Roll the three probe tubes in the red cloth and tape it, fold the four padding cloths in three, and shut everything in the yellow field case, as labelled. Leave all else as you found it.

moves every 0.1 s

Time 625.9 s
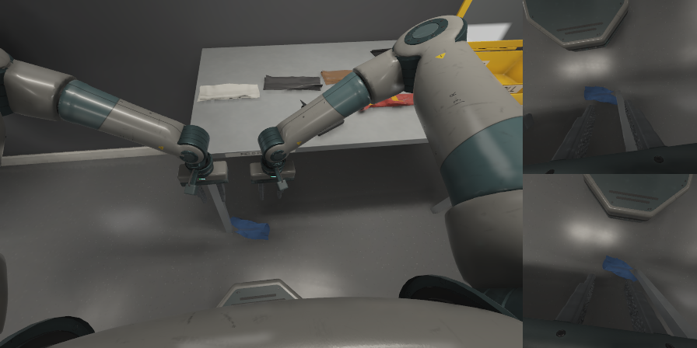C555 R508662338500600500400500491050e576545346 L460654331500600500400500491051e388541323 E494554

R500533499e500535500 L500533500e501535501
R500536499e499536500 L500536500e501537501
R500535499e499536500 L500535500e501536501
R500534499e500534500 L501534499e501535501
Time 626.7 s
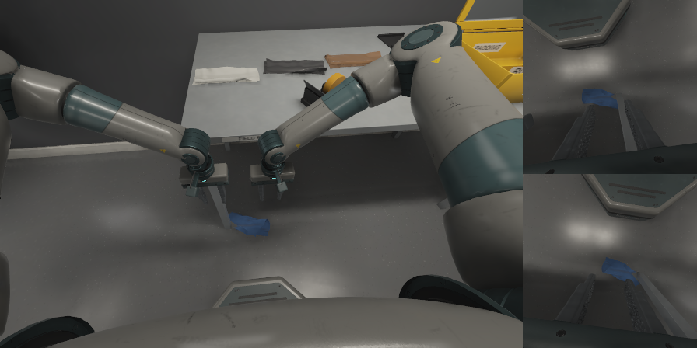C555 R508664338500600500400500491050e576548346 L460657331500600500400500491051e388545324 E494554

R500525499e501527500 L500525500e500527500
R501526499e501528500 L500526499e500528500
R501526499e500527500 L500526499e500528500
R501528499e500529500 L500528499e501529500
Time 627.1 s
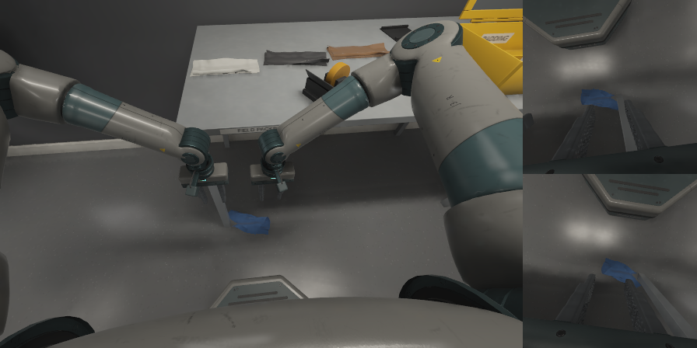C555 R508664338500600500400500491050e576547346 L460656332500600500400500491051e388543324 E494554

R500530499e500531500 L500530499e501531500
R500530499e500532500 L500530499e501532500
R500530500e500532500 L500530499e500533500
R500529500e501531500 L500529499e500532500
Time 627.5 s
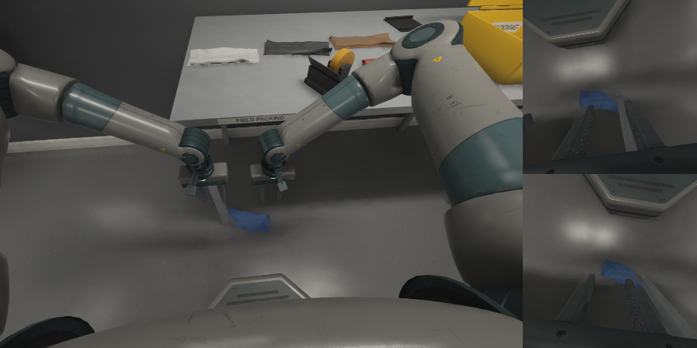C555 R508664338500600500400500491050e576548346 L460656332500600500400500491051e388544324 E494554

R500530500e500531500 L500530499e501532500
R500529499e500531500 L501529499e501531500
R500530499e500532500 L501530499e500532500
R500531499e501533500 L501530500e501533500
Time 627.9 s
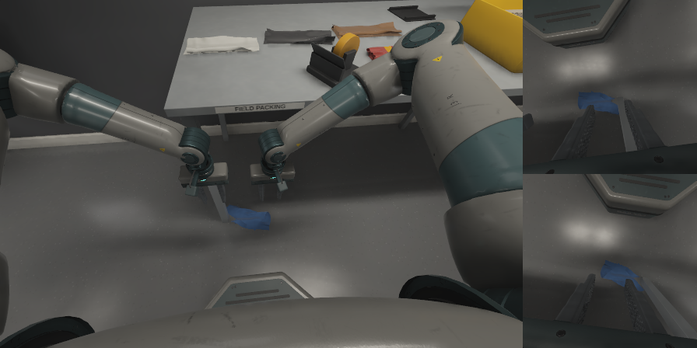C555 R508664339500600500400500491050e576547346 L460656331500600500400500491051e388543324 E494554

R500531499e501533500 L500531499e500533500
R500532499e500533500 L500532500e500534500
R500531500e500533500 L500532499e500533500
R500531499e500532500 L500531499e500533500
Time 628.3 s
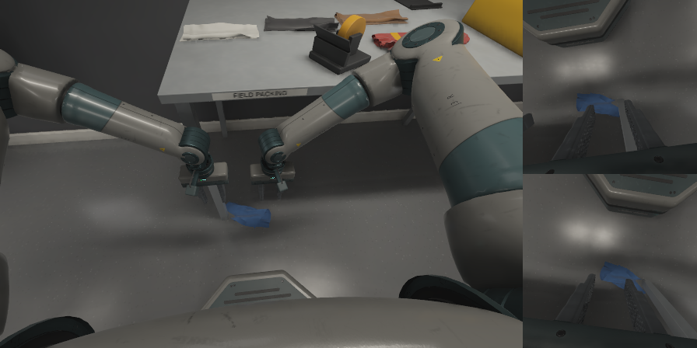C555 R508663339500600500400500491050e576547346 L460656332500600500400500491051e388543324 E494554

R500532500e501533500 L500532499e501533500
R500531499e501533500 L500531499e500533500
R500531499e501533500 L500531500e500533500
R500531499e501533500 L500531500e500533500
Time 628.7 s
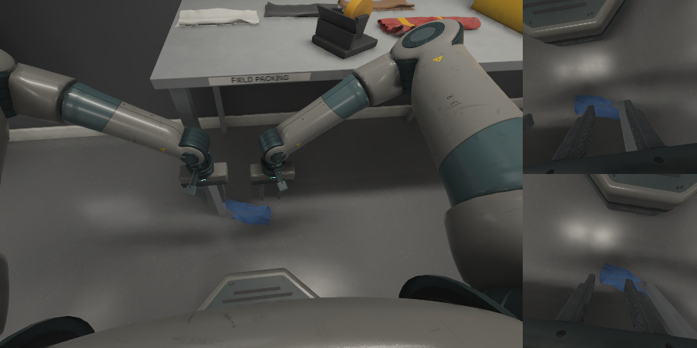C555 R508663339500600500400500491050e576547346 L460656332500600500400500491051e388543324 E494554

R500532500e500533500 L500532500e501534500
R500532500e500533500 L500532499e500533500
R501532500e500533500 L500531499e501533500
R500532499e501533500 L500532499e501534500
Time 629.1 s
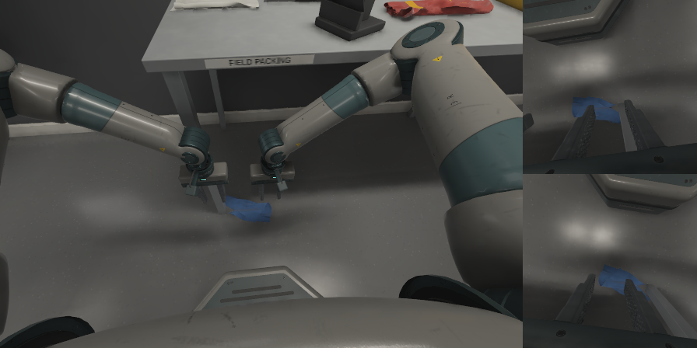C555 R508664339500600500400500491050e576547346 L460656332500600500400500491051e388543324 E494554

R500531499e501533500 L500531499e500534500
R500529499e501532500 L500530500e500532500
R500526500e501529500 L500526500e499529499
R500522500e501525500 L501522500e500525500
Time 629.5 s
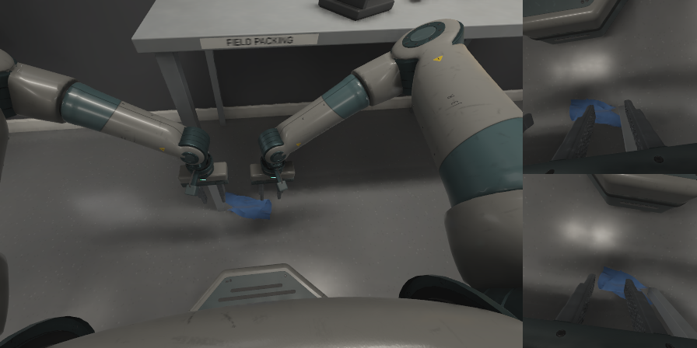C555 R508663339500600500400500491050e576546346 L459656332500600500400500491051e388542324 E494554

R500518500e501520500 L501517499e500521500
R500513499e501515500 L500513499e500516500
R500509499e501511500 L500509499
Re500507500
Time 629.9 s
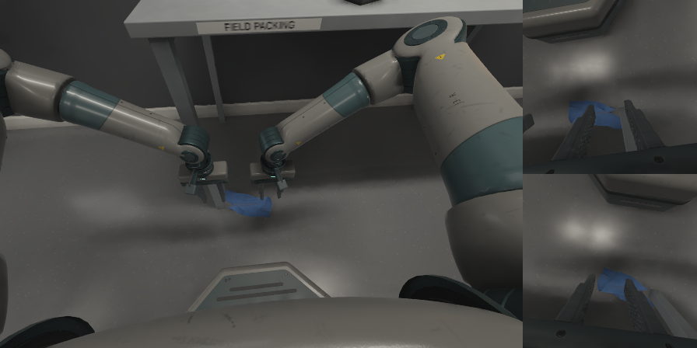C555 R508662339500600500400500491050e577546346 L460655332500600500400500491051e388542324 E494554

hold
hold
hold
R501501500 L500501500
R501506500e500507500 L500506500e501507501
